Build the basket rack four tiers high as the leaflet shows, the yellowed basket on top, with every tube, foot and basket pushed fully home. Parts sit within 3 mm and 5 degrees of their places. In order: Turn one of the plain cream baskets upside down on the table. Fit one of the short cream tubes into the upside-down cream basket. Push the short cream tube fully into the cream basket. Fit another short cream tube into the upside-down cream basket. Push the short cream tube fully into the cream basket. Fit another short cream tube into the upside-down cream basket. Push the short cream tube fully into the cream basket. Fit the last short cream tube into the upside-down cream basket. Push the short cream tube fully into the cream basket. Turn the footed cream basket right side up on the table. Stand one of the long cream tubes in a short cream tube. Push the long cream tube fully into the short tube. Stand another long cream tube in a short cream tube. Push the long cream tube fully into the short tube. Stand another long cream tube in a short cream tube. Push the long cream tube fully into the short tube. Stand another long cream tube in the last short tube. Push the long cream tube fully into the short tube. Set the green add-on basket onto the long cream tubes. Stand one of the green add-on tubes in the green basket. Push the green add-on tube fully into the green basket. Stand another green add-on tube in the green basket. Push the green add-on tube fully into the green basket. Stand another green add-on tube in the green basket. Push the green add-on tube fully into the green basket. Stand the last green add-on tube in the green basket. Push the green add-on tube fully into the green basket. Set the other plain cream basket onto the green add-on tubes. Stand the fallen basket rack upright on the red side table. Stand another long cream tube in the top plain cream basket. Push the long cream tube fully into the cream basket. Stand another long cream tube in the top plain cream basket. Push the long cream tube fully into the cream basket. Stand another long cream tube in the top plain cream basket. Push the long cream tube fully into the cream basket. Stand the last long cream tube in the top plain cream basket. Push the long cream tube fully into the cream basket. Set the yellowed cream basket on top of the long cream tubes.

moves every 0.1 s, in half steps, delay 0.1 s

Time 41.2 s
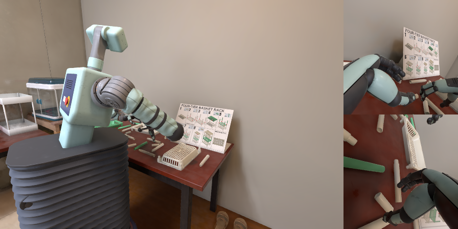C513 R469609521525597504483500599054t513506604i520572605m505572605e501563433 L437586546569537438430513430036t513485604i518436605m503437605e321566533

R498526499t500505500i500495500m500495500
R498530499t500504500i500495500m500495500
R498528499t500504500i500495500m500495500
R501522498t500504500i500495500m500495500
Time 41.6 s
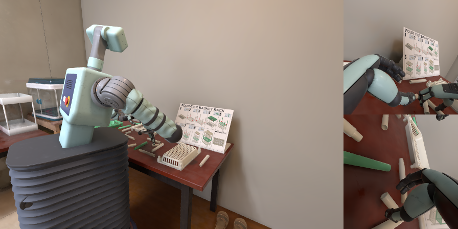C513 R469614521525597505482500598041t513513604i520566605m505566605e499565432 L437586546569537438430513430036t513485604i518436605m503437605e321566533

R499514497t500504500i500495500m500495500
R499506497t500504500i500495500m500495500
Rt500504500i500494500m500495500
Rt500504500i500494500m500495500
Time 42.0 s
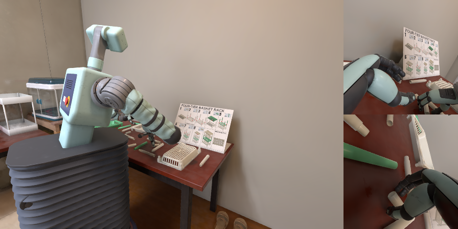C513 R469619521525597505482500598030t513517604i520560606m505560605e497566432 L437586546569537438430513430036t513485604i518436605m503437605e321566533

Rt500504500i500494500m500495500
R501498498t500504500i500494500m500495500
Rt500504500i500494500m500495500
Rt500505500i500494500m500494500
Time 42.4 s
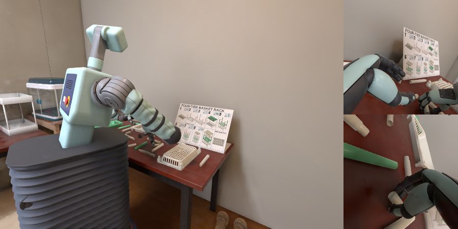C513 R469619521525597505482499598019t513522605i520553606m505553606e497566432 L437586546569537438430513430036t513485604i518436605m503437605e321566533

Rt500505500i500493500m500494500
R499498497t500503499i500497499m500498499
R499492497t500509497i499495497m500497497
R499484497t501515495i498493496m500495496
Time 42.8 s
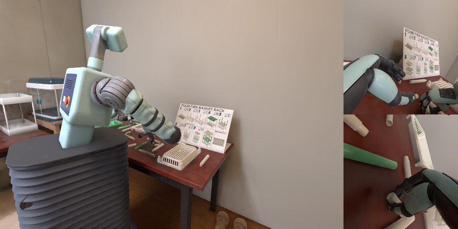C513 R469618521525597505483499598014t513523605i520549607m505549606e497566432 L437586546569537438430513430036t513485604i518436605m503437605e321566533

R501468498t501516495m500494497e512484507
R501458498t501511497i499495498m500496498
R499456497
R501460498
